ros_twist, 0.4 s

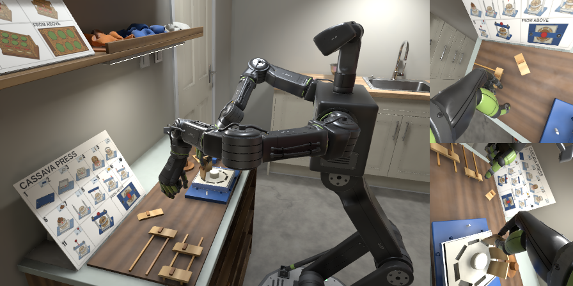R 491 45 136, 18 -14 -97, 71 71 3, 0, tips 15 36 124, 16 55 125, 7 45 63, -10 42 56, -22 42 51. L 517 258 131, -23 -29 -93, -56 -74 37, 25, tips 15 -19 124, 15 -74 125, 6 -43 74, -10 -40 66, -21 -39 60. Base. Camera 161 1078 699, 25 -88 -40, -96 -27 0

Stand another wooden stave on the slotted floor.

right_twist: {linear: {x: 0.000, y: 0.000, z: 0.000}, angular: {x: 0.00, y: 0.00, z: 0.00}}
right_gripper: {position: 0.000}
right_thumb: {thumb_x: 0.000, thumb_y: 0.000, thumb_z: 0.000}
right_index: {index_x: 0.000, index_y: 0.000, index_z: 0.000}
right_middle: {middle_x: 0.000, middle_y: 0.000, middle_z: 0.000}
right_ring: {ring_x: 0.000, ring_y: 0.000, ring_z: 0.000}
right_little: {little_x: 0.000, little_y: 0.000, little_z: 0.000}
left_twist: {linear: {x: 0.034, y: 0.151, z: -0.080}, angular: {x: 0.75, y: 0.31, z: 0.92}}
left_gripper: {position: 0.025}
left_thumb: {thumb_x: 0.000, thumb_y: 0.000, thumb_z: 0.000}
left_index: {index_x: 0.000, index_y: 0.000, index_z: 0.000}
left_middle: {middle_x: 0.000, middle_y: 0.000, middle_z: 0.000}
left_ring: {ring_x: 0.000, ring_y: 0.000, ring_z: 0.000}
left_little: {little_x: 0.000, little_y: 0.000, little_z: 0.000}
cmd_vel: {linear: {x: 0.000, y: 0.000}, angular: {z: 0.000}}
